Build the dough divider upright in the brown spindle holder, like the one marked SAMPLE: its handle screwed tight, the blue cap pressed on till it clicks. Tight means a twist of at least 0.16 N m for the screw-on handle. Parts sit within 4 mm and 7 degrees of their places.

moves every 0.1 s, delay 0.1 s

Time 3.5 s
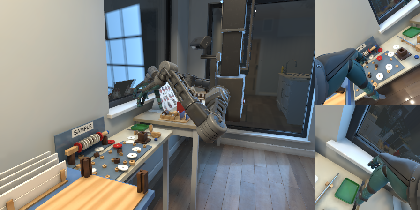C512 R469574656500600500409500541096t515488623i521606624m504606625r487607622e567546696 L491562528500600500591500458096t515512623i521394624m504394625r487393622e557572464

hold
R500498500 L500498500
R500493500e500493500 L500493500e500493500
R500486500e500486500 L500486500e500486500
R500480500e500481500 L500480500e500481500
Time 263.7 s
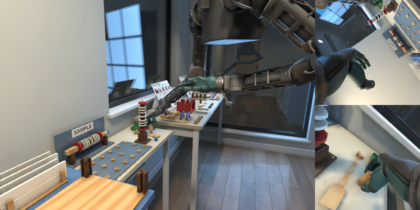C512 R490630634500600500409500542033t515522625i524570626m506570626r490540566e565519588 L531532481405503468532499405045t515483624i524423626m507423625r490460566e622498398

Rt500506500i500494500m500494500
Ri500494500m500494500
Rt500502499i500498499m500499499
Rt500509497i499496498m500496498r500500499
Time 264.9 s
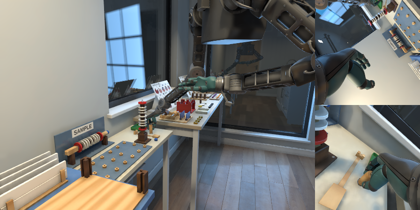C512 R490630634500600500409500542020t515529624i524564626m506563625r490541560e565519588 L531532481405503468532499405045t515483624i524423626m507423625r490460566e622498398

R500498500
R500493500500498500500
R500487500500496500500t503520494r500501498
R499482500500490500500e515493511
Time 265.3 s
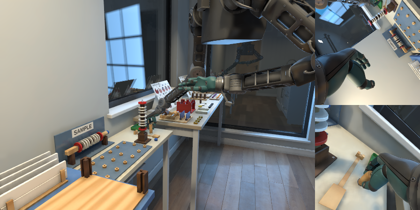C512 R490629634501600500409500541020t515528624i524564626m506563625r490541557e566519588 L531532481405503468532499405045t515483624i524423626m507423625r490460566e622498398

R500480500500484500500e515488521
R500479500500482500500
R500478498499481500500
R499475495499480500500
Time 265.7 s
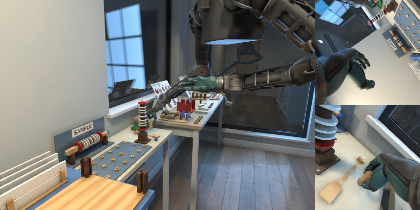C512 R490620634501600501402500522020t515528624i524564626m506563625r490542556e572514595 L531532481405503468532499405045t515483624i524423626m507423625r490460566e622498397

R498473495499481500500
R498476495499481500500
R498479495500481500500
R498480494500481500500
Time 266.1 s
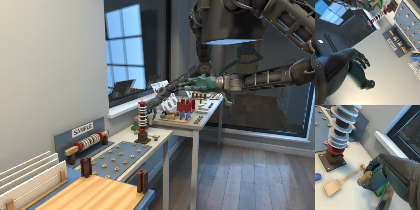C512 R489610632500600500400500493020t515528624i524564626m506563625r490542556e577509603 L531532481405503468532499405045t515483624i524423626m507423625r490460566e622498397

R497480493499481500500
R497479492499481500500
R497478491500481500500
R497477491500481500500
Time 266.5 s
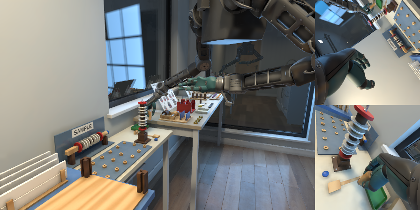C512 R488601629500600500406500465020t515528624i524564626m506563625r490542556e577505608 L531532481405503468532499405045t515483624i524423626m507423625r490460566e622498397

R497477491499481499500
R497477491499481499500
R497477491500481500500
R497477490500481500500
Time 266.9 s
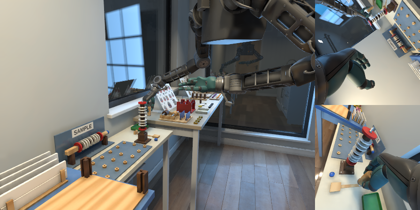C512 R487591625500600500420500440020t515528624i524564626m506563625r490542556e576500613 L531532481405503468532499405045t515483624i524423626m507423625r490460566e622498397

R497477490500481500500
R497477491499481499500
R498477491499481499500
R497477491500481500500
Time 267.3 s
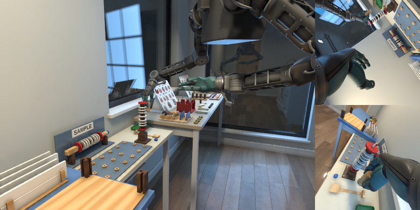C512 R486581621500600500441500420020t515528624i524564626m506563625r490542556e574496618 L531532481405503468532499405045t515483624i524423626m507423625r490460566e622498397

R497477490500481500500
R496477490500481500500
R496477491500481500500
R497477491499481499500
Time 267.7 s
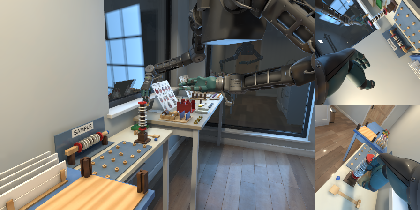C512 R484571617500600501466500406020t515528624i524564626m506563625r490542556e569491622 L531532481405503468532499405045t515483624i524423626m507423625r490460566e622498397

R497477490499481499500e485486510
R497479489500481500500
R496481489500481500500
R496484487500481499500
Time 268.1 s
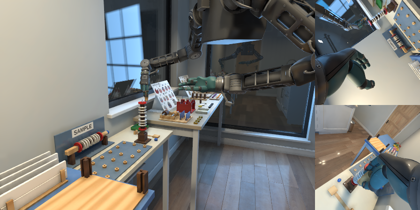C512 R483561613500600500494500400020t515528624i524564626m506563625r490542556e564486626 L531532481405503468532499405045t515483624i524423626m507423625r490460566e622498397

R495485486500481499500
R496489487500481500500
R497493489500481500500
R497495490500482499500
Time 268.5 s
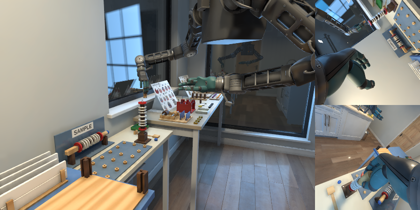C512 R481555607500600500523500403020t515529624i524564626m506563625r490542556e556483628 L531532481405503468532499405045t515483624i524423626m507423625r490460566e622498398

R496496489499482499500
R496497488499481500500
R497498488500481500500
R497498487500481500500
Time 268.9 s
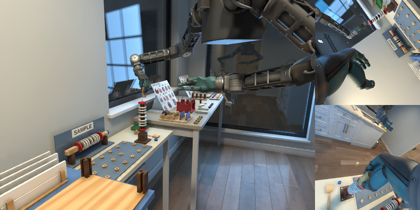C512 R479553602500600500549500413020t515529624i524564626m506563625r490542556e548484627 L531532481405503468532499405045t515483624i524423626m507423625r490460566e622498398

R496499486500481500500
R495500486500481500500
R495500486500481499500e482502493
R496500486500482499500e481497496
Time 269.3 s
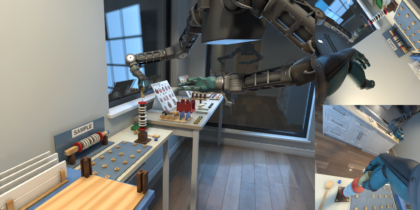C512 R477553597500600500572500431020t515529624i524564626m506563625r490542556e541486624 L531532481405503468532499405045t515483624i524423626m507423625r490460566e622498398

R496500487500483500500e483496497
R497500490500486500500t504520494i499489496r500501500e487497497
R497499493500490500500e491497497
R499500497500495500500
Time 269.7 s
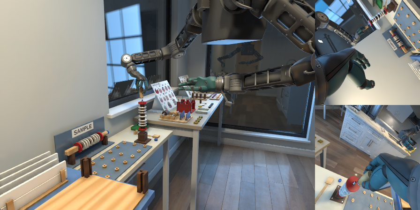C512 R475553591500600500587500451020t516528624i524564626m506563625r490543556e534485622 L531532481405503468532499405045t515483624i524423626m507423625r490460566e622498398

hold
hold
hold
hold
hold
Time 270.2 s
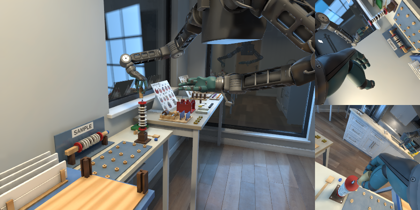C512 R475553590500600500589500455019t516528624i525563625m507563625r490543556e533485622 L531532481405503468532499405045t515483624i524423626m507423625r490460566e622498398

R502502505
R503504511
R503506511
R503506507
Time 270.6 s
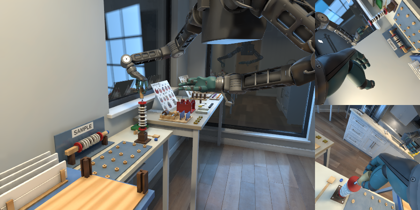C512 R476554593500600500589500455019t516528624i525563625m507563625r490543556e534484623 L531532481405503468532499405045t515483624i524423626m507423625r490460566e622498398

R502504503
R500501502
hold
hold
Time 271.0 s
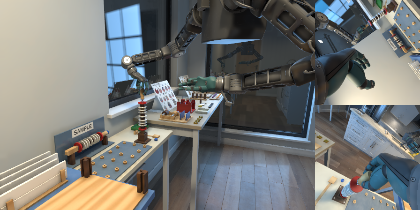C512 R476555594500600500589500455019t517528624i525563625m507563625r490543556e534484623 L531532481405503468532499405045t515483624i524423626m507423625r490460566e622498398

hold
hold
R500500499
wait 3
R499501500
R499503500
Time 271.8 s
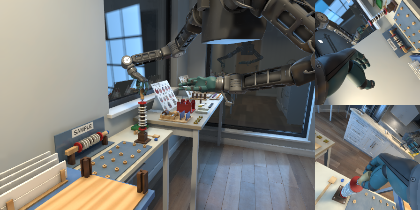C512 R476555594500600500589500455019t517528624i525563625m507563625r490543556e534484623 L531532481405503468532499405045t515483624i524423626m507423625r490460566e622498398

R500505500
R501506500
R501506500
R500506500
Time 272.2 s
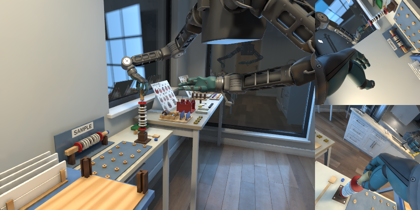C512 R476557594500600500589500455019t517528624i525563625m507563625r490543556e534485622 L531532481405503468532499405045t515483624i524423626m507423625r490460566e622498398

R500506500
R500505500
R501500499t501520494m499492497
R501499499
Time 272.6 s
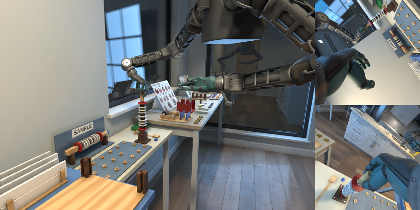C512 R476559594500600500589500455019t517528624i525563625m506562625r490543556e534486622 L531532481405503468532499405045t515483624i524423626m507423625r490460566e622497398

hold
hold
hold
hold
R500500499500504501500
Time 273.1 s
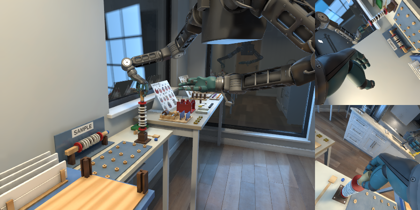C512 R476559594500600500589500455019t516528624i525563625m506562625r490543556e534486622 L531532481405503468532499405045t515483624i524423626m507423625r490460566e622498398

R499501499500515501500
R499501500500525500500
R500502501500531500500
R500502501500534500500t504519495m500493498
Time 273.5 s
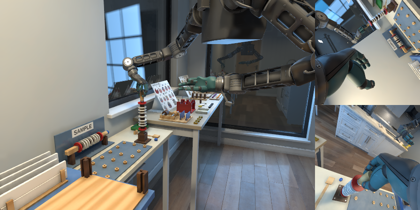C512 R476559594500600500578500438019t515528624i525563625m506562625r490543556e537485623 L531532481405503468532499405045t515483624i524423626m507423625r490460566e622498398

R500501501500535500500
R500501500500535501500
R500501500500535501500
R500501500499535501500
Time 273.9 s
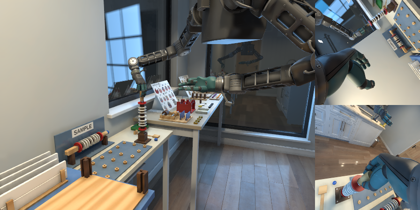C512 R476559594500600501538501407019t515529624i525563625m506563625r490543556e545481628 L531532481405503468532499405045t515483624i524423626m507423625r490460566e622498398

R500501500499535501500
R501501500500535500500
R501501499500535500500
R500502499499536501500
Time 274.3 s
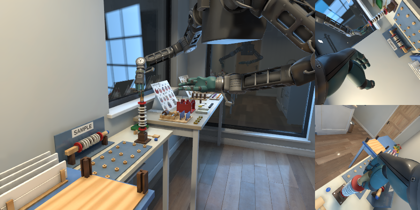C512 R476559595500600501486501401019t515529624i525563625m506563625r490543556e556475632 L531532481405503468532499405045t515483624i524423626m507423625r490460566e622498397

R501501500499536501500
R501501500500535500500
R501502500500535500500
R501502499500535501500
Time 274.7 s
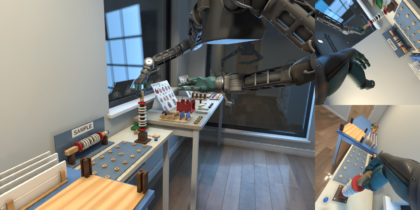C512 R476559595501600500438501422019t515529624i525563625m506563625r490543556e567471633 L531532481405503468532499405045t515483624i524423626m507423625r490460566e622498398

R502501499500535501500
R502501499500535501500
R501501499500535501500t505519495i497489497m500492497
R500501499500535500500
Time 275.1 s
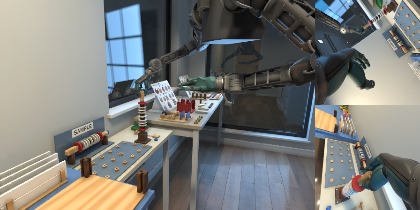C512 R476559595500600500407500463019t515529624i525563625m506563625r490543556e577475629 L531532481405503468532499405045t515483624i524423626m507423625r490460566e622498398

R500501500500536500500
R501501500501536500500
R501501499501535500500
R500501499501535500500
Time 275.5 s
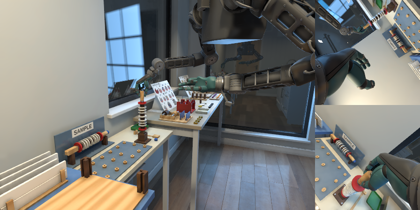C512 R477559595500600500401500515019t516529625i524564626m506562625r490543556e589498610 L531532481405503468532499405045t515483624i524423626m507423625r490460566e622498398

R500502499500536500500
R501501499500536500500
R501501499501535500500
R500501499501535500500t503518494i498488496m500493497
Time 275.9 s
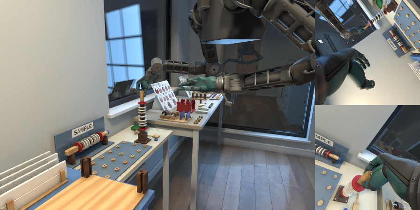C512 R477559595499600499422500563019t516529625i524564626m506562625r490543556e588513588 L531532481405503468532499405045t515483624i524423626m507423625r490460566e622498398

R500501498500535499500
R500501498500536499500
R500501498501536499500
R500501498501530499500
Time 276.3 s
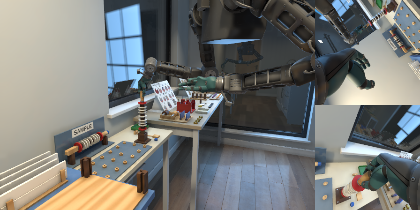C512 R477559595499600499464500593019t516529624i524564625m506562625r490543556e577522569 L531532481405503468532499405045t515483624i524423626m507423625r490460566e622498398

R500501498500516499500
hold
hold
R500501499500500500500
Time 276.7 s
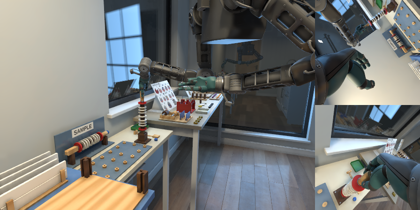C512 R477559595500600500491500600019t516529624i524564625m506562625r490543556e570524562 L531532481405503468532499405045t515483624i524423626m507423625r490460566e622498398

hold
Rt501511497i499493498m500496498e500500505
Rt500502500i500499500m500499500e500499509
Rt500498500i500502500m500502500e500499510
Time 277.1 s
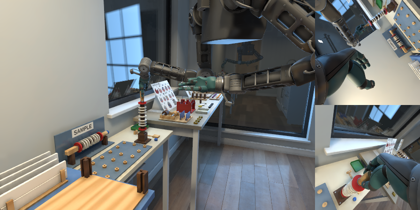C512 R477559595500600500491500600020t516528624i524564625m506562625r490543556e570524562 L531532481405503468532499405045t515483624i524423626m507423625r490460566e622498398

Rt500497500i500504500m500504500e500499511
Rt500494500i500507500m500509500r500499502
Rt499494500i499507500m500508500r500499505
R500500500500496500500t499497500i499504500m500505500r500497507e504497512
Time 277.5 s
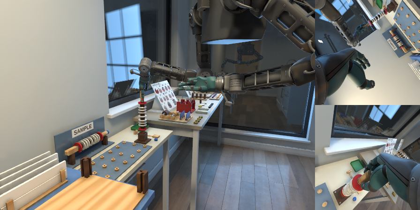C512 R477559595500600500491500600031t516523625i525570626m506569625r490543557e570524566 L531532481405503468532499405045t515483624i524423626m507423625r490460566e622498398

R499500500500485500500i499501500r500498507e513492532
R500500501500472500500i500499500
R500500501500460500500t500501500r500500503
R500500500500451500500
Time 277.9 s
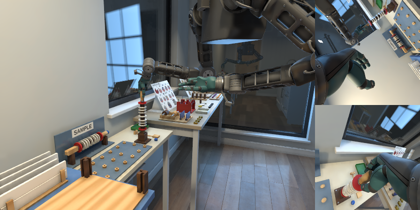C512 R477559595500600500462500593035t515521625i524572626m506572625r490540565e576521576 L531532481405503468532499405045t515483624i524423626m507423625r490460566e622498397

R499499501500448500500
R499499500499448500500
R499499500499448500500
R499499500499449500500e493439569
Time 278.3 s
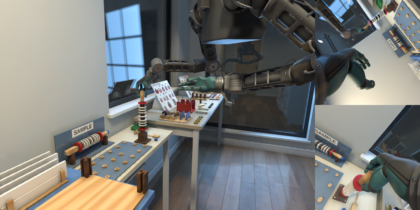C512 R477559595501600500409500541034t515522625i524571626m506572625r490540566e588507599 L531532481405503468532499405045t515483624i524423626m507423625r490460566e622498397

R498499500499454501500
R498499500499458501500
R499499500499462500500e464443541
R498499500499467500500
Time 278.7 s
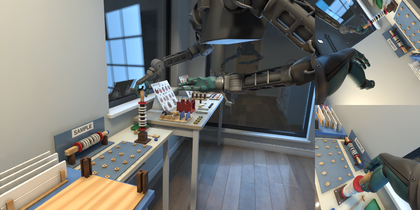C512 R477559595500600501403500476034t515522625i524571626m506572625r490540566e581481625 L531532481405503468532499405045t515483624i524423626m507423625r490460566e622498397

R498499499499471500500e463459520
R498499501500472500500e471476510
R499500501500471500500e486501501
R500500500500470500500e496521494
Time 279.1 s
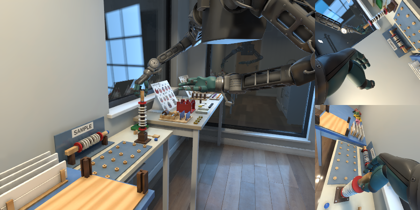C512 R476559595500600501423501436034t515522625i524571626m506572625r490540566e567464635 L531532481405503468532499405045t515483624i524423626m507423625r490460566e622497397

R499499498499469500500
R499500499500465500500
R499500501500459500500
R500499501500456499500e472521491
